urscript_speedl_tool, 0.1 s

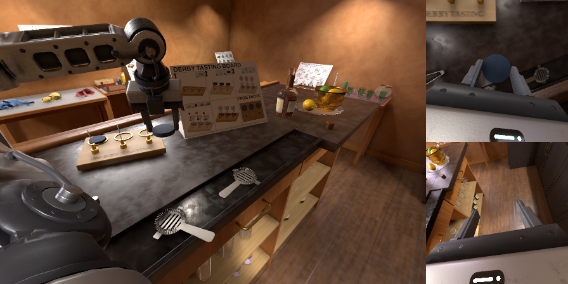R 519 135 65, 55 53 65, 76 0 -64, 76. L -130 209 446, -5 94 34, 99 0 15, 56. Base. Head 48 30. Camera 381, 0 50 87, 100 0 0

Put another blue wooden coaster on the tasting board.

speedl(in_tool([0.000, 0.000, 0.000, 0.00, 0.00, 0.00]), a=5) # right
rq_move(78) # right
speedl(in_tool([0.000, 0.000, 0.000, 0.00, 0.00, 0.00]), a=5) # left
rq_move(130) # left
set_base([0.093, 0.000, 0.00])
set_head([0.00, 0.00])
